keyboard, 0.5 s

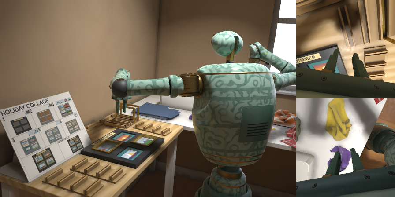R 669 299 1772, 0 100 -1, 11 -1 -99, 26. L -132 485 1618, 0 100 0, 79 0 61, 35. Base. Camera 605, 1 24 97, 100 -6 0

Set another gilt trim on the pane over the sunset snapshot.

L> d12 r21 w110 q22
